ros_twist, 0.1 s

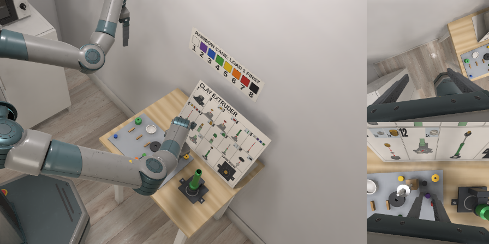R 675 -260 35, 0 0 -100, 6 -100 0, 30. L 675 308 310, 0 0 -100, 0 -100 0, 128. Base. Camera 146 -857 1434, 39 44 -81, 85 -51 13

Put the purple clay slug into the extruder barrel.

right_twist: {linear: {x: 0.004, y: -0.001, z: -0.013}, angular: {x: 0.00, y: 0.00, z: 0.00}}
right_gripper: {position: 0.030}
left_twist: {linear: {x: 0.000, y: 0.000, z: 0.000}, angular: {x: 0.00, y: 0.00, z: 0.00}}
left_gripper: {position: 0.128}
cmd_vel: {linear: {x: 0.000, y: 0.000}, angular: {z: 0.00}}
